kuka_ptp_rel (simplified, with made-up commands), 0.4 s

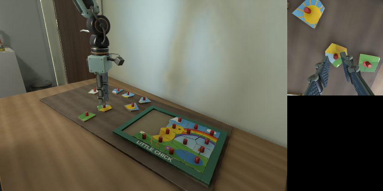R joints -30 47 -20 109 32 28 40, 481 115 781, 1 1 -100, -79 -61 -1, 28. Torso joints 358. Base. Camera 168 -403 1061, 67 62 -41, 69 -72 4

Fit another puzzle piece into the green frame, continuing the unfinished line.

PTP_REL {A1 0.88, A2 1.68, A3 1.12, A4 -0.42, A5 0.71, A6 -1.46, A7 -0.68}
